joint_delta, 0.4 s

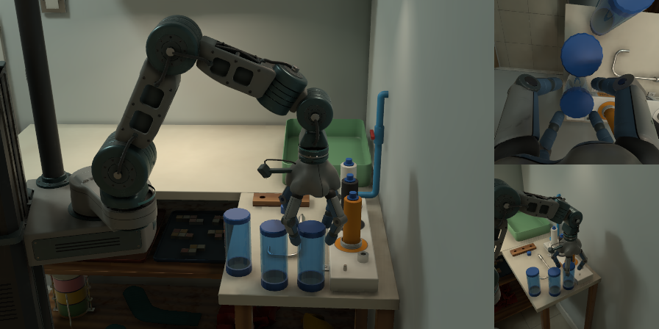R joints 68 -54 19 105 0 57 -48, 487 -243 136, -1 0 -100, 83 56 0, 76, tips 0 -47 158, 47 0 157, 0 47 157, -47 0 157. Torso joints 578. Base. Camera 150 -1413 812, 16 90 -40, 98 -19 -3

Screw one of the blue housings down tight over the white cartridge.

R500500499500500500500463t500515500i485500500m500484500r515500500 B500500500
